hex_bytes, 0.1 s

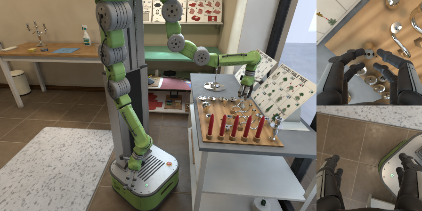R -175 877 734, -38 92 -13, -14 8 99, 126, tips 18 -74 147, 18 74 147, -18 74 147, -18 -74 147. L 561 566 1116, 0 100 0, -70 0 -71, 25, tips 18 23 146, 18 -17 145, -18 -17 145, -18 17 145. Base. Camera 1379, 0 49 87, 100 1 0

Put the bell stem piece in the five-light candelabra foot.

8008008008008008000008008008008008008008008008008008008007F57FD87280A80A800C2A80081780B8007B980E8007B980E80084380F800800800
